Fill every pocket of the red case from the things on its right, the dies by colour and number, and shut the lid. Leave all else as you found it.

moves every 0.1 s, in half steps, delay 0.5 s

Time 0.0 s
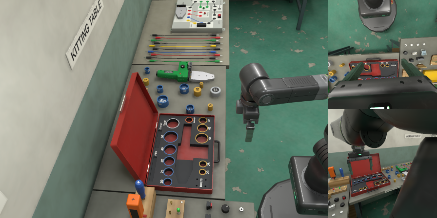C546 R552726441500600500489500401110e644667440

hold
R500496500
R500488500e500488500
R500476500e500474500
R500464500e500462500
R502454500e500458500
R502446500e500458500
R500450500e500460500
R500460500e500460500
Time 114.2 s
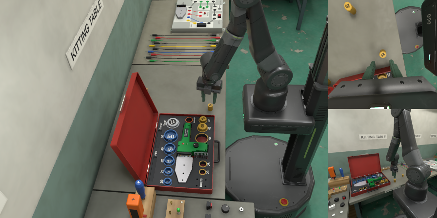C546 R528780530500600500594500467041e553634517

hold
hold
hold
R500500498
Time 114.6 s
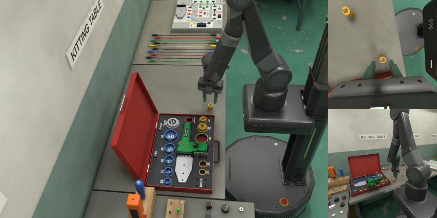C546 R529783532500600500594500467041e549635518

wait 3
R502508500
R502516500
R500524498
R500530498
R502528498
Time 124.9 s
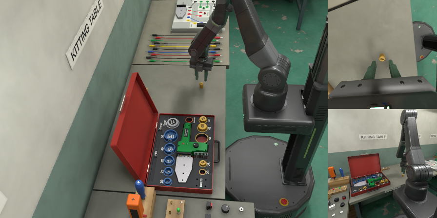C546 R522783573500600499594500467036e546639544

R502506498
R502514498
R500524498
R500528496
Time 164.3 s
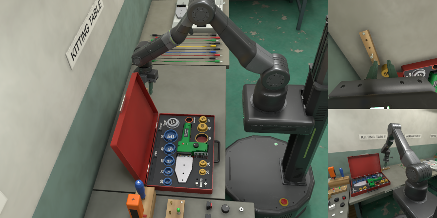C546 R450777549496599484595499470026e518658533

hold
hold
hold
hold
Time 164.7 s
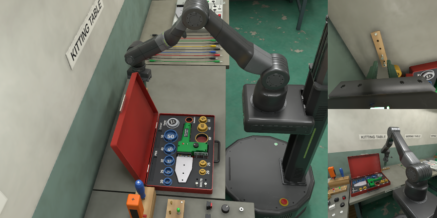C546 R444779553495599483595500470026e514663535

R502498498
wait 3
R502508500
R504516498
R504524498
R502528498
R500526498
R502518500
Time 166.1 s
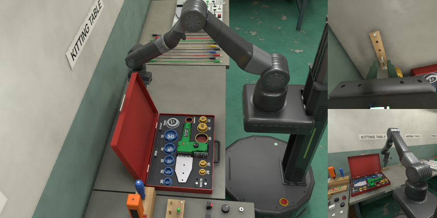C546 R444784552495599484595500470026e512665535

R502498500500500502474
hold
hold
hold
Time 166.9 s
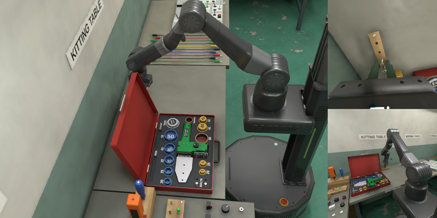C546 R444787552494598484595501470010e511667535

R502468500
R506448497
R515434492
R540438482
R565452471
R586470461
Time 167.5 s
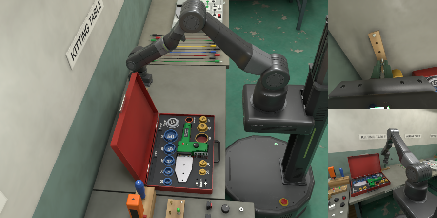C546 R444786552494598484595501470009e512666535

R596484454
R597494447
R592498442
R585498431
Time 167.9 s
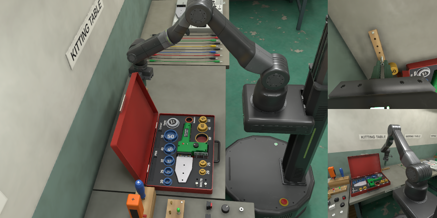C546 R448774550494598484595501470009e519657533

R576498419
R563500411
R554500406
R544498401
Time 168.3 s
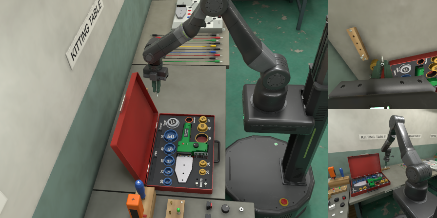C546 R467769541494598484595501470009e533645528

R537498397
R533498396498500498500
R533498396
R533498396
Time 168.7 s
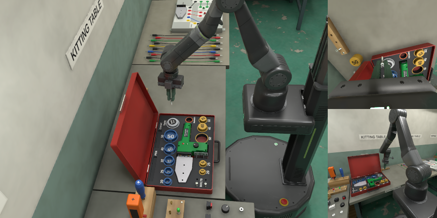C546 R484770524494599484595501470008e543638519

R533498396
R533498396
R533498396
R531500396
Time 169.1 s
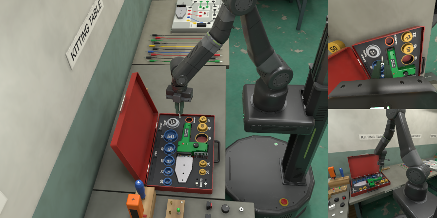C546 R492770501494599484595501470008e549636509

R531500396
R531498396
R533498398
R533502398
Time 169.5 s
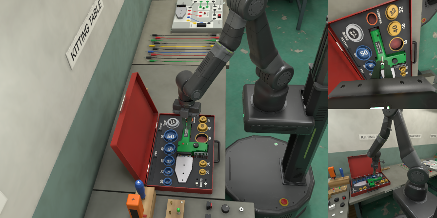C546 R499769479495599484595500470008e555635499

R532510400
R527522413
R523532431
R514534460
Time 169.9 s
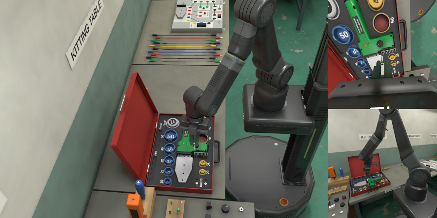C546 R506770456495599484595500469008e559637488

R504530483
R502518498
hold
hold
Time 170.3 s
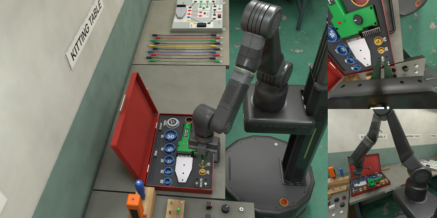C546 R513772434495599484595500470008e561641477

R500498502
hold
hold
hold
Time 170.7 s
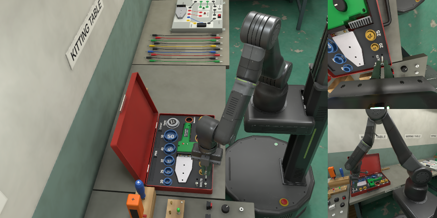C546 R514779428495598483595500470008e560645470

R498500504
hold
hold
hold
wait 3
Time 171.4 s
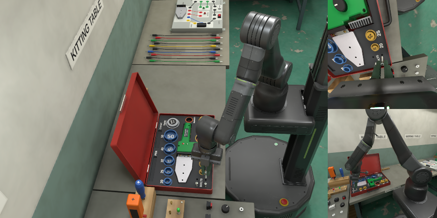C546 R514779428495598483595500470008e560645470

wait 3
R502504502
R502510502
R500512500
R500510500
R500508502
R502510502
R502510502
R500510502
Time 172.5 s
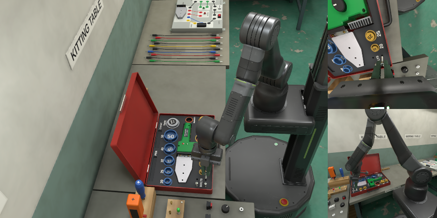C546 R514780428495598483595500470008e559645470

R500510502
R500510502
R500510502
R500510502
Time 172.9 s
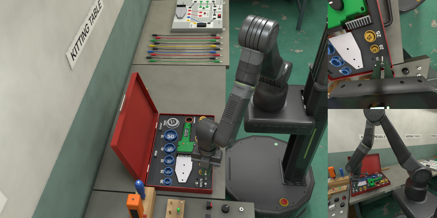C546 R514782428495598483595500470008e558647468

R502508502
R502504502
hold
hold
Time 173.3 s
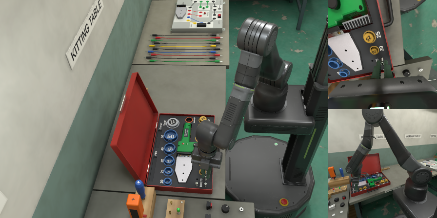C546 R514785428495598483595500470008e557648467

R500500502500500500518
hold
hold
hold
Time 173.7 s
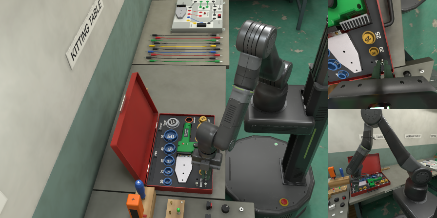C546 R514787428495598483595500470008e556649466

R502492502
R502478502
R499466508
R493460525
R485462550
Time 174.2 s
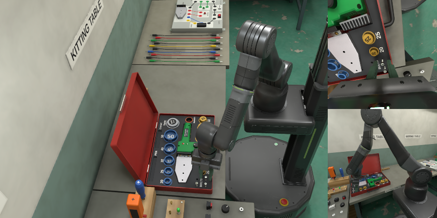C546 R514787428495598483595500470026e556649465

R478472575498500502500
R472484596496500502500
R469492604
R469496604498500500500
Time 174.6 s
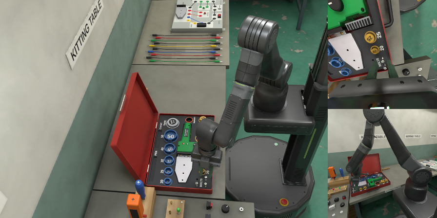C546 R514782430495598483595500470026e558647468

R469498604498500500500
R469498604
R469500606498500502500
R469500604
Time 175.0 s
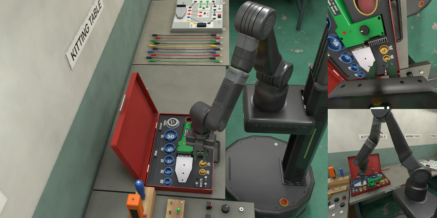C546 R509777447494598481595500470026e557641479

R471498604498500500500
R471498604498500500500
R469498606498500502500
R469500604498500502500
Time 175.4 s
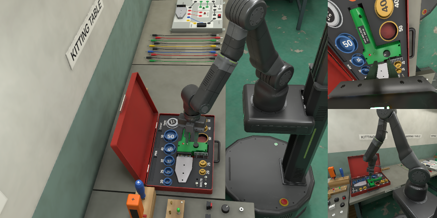C546 R502777469494598480595500470026e552639491

R469500604
R469500604498500500500
R465498602
R456498597498502502500
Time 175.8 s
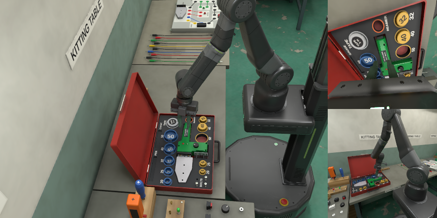C546 R495776492493597477595500470026e546639503

R445498590498502502500
R434500581498500500500
R421500569498500500500
R409500556498500502500
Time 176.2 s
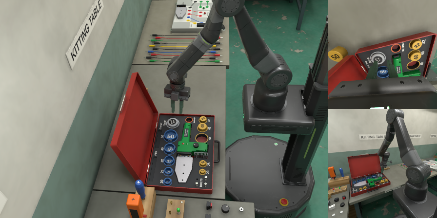C546 R487777515493597475595500470026e540640516

R404498542498500502500
R403500532498500502500
R410502528498500502500
R426504524498500502500
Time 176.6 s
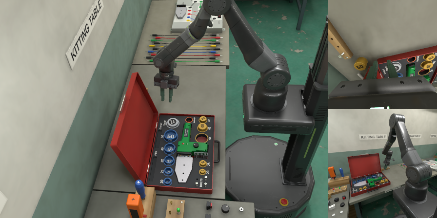C546 R474776534492596473595500470026e533645527

R451508515
R473508507
R488504503
R496500500
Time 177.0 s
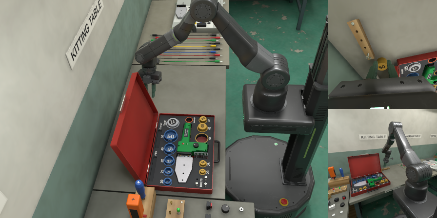C546 R453777543491595472595500470026e522655533

hold
hold
hold
hold
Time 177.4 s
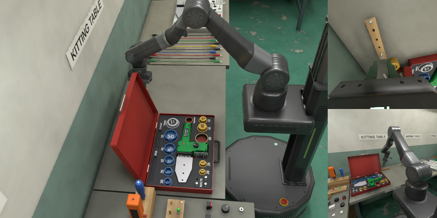C546 R443778546491595471595500470026e515662536

hold
hold
R504498498
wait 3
R502506500498500500500
R502516500
R502526500
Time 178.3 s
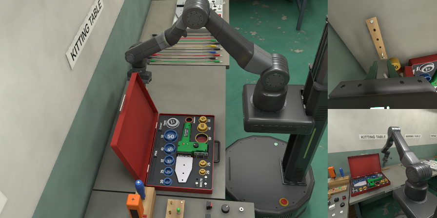C546 R443779546490595471595500470026e515662536

R502530500
R502526500
R502518500
R502510498
hold
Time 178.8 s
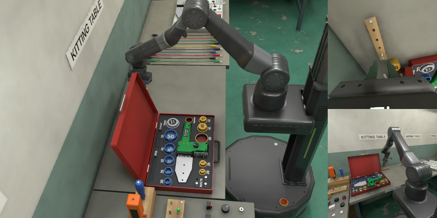C546 R443780546490595470595500470026e514663536

hold
hold
R502498500500500500474
hold
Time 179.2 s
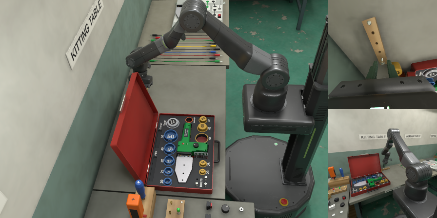C546 R443786546490595470595500470026e512666537

hold
hold
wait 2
R502490500
R502474500
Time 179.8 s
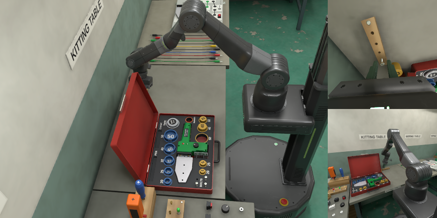C546 R443787545491595470595500470021e512667536

R506456499
R512438497
R531434491
R558444482
R584462473
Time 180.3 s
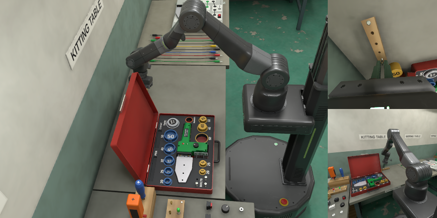C546 R443786545491595470595500470009e512666536

R599478467
R604492459
R599498449
R590498434
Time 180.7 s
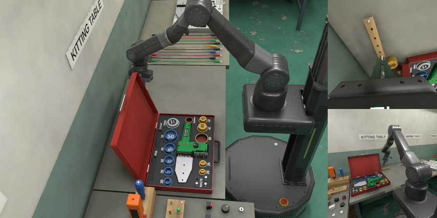C546 R446774545490595470595500470009e518658535

R578498419
R563498409
R548498400
R537498393
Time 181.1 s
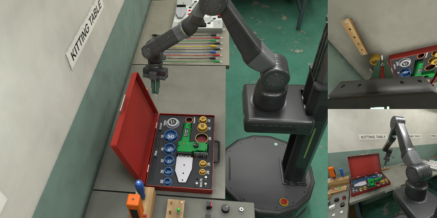C546 R466769538490595470595501470009e532646531

R531498390
R527498391
R525498393
R527498393
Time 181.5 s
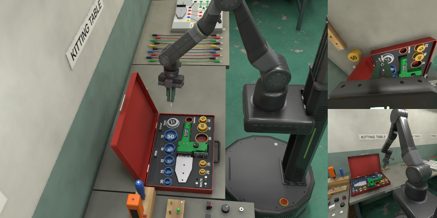C546 R483769521490595470595500470009e543639523

R527498391
R525498391
R525498393
R527498393
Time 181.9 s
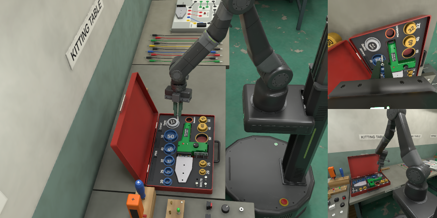C546 R490769497490595471595500470009e548636511

R527498393
R527500393
R525504393
R523514399
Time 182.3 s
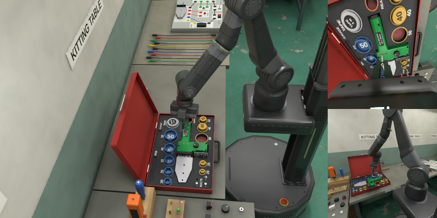C546 R495769473491595471595500470009e553636500

R521526413
R516534440
R507534471
R503524492
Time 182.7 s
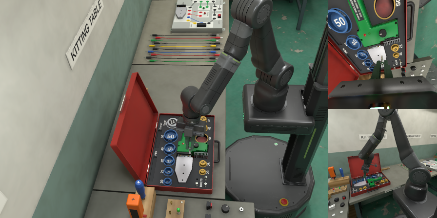C546 R501769450490595471595500470009e556638489

R500510500
R500502502
hold
hold
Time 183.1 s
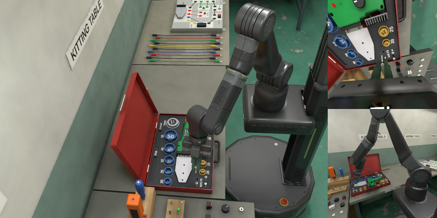C546 R505774431490595471595500470009e556643477

hold
hold
R500498504
hold
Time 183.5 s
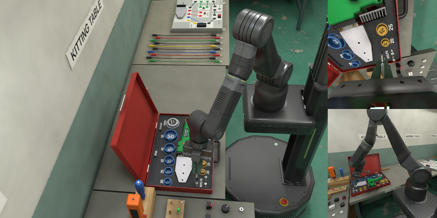C546 R505778429490595470595500470009e555645474

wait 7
R502500502
R502504502
R504510502
R504510502
R504510502
R502510502
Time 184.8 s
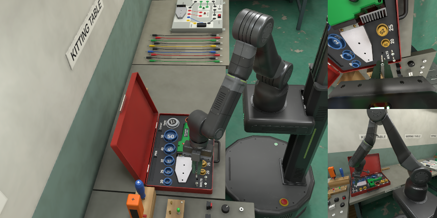C546 R505778430491595470595500470009e555645474

R502510502
R502510502
R502510504
R500510502
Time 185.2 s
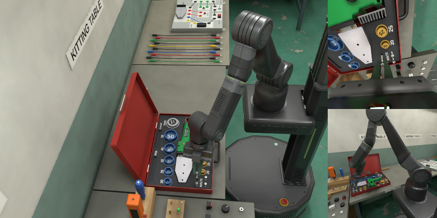C546 R506780430491595470595500470009e554646473

R500510502
R500510502
R502510502
R502510502
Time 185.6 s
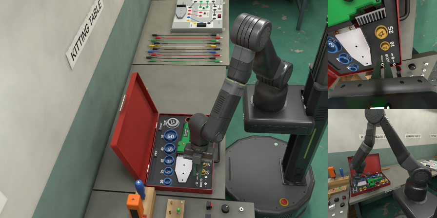C546 R506783430490595470595500470009e553647472

R502508502
hold
hold
hold
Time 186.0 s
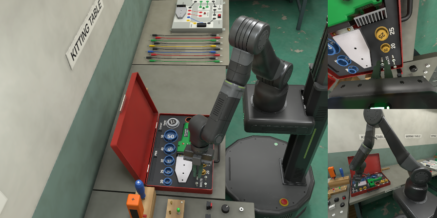C546 R506785430491595470595500470009e552648471

R502498502500500500521
hold
hold
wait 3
R500492502
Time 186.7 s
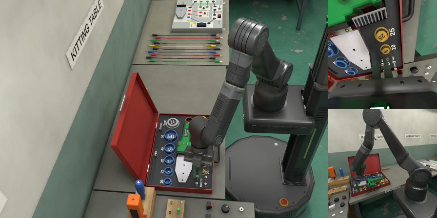C546 R506787430490595470595500470009e551649469

R500480502
R498460504502500500500
R495440509
R488422515504498500500
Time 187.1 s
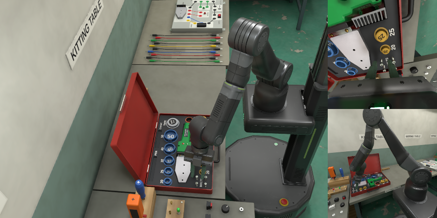C546 R506787430490595470595500470030e551649470

R478410524508496499500
R471406529510496497500
R465406534512496497500
R464408538514496497500
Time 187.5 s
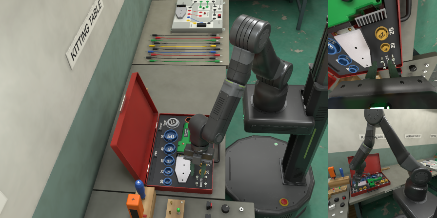C546 R506782430491595471595500470030e553647472

R464410540514494499500
R464410540512494499500
R464410538512496497500
R464410538514496497500
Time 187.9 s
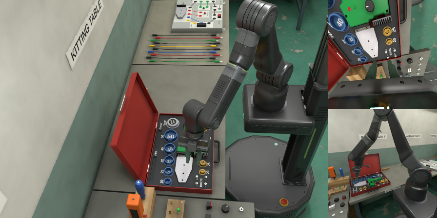C546 R501764435492597475596501472030e559639483

R460410540514494497500
R456414543512494497500
R447424546510494495500
R437436547510494495500
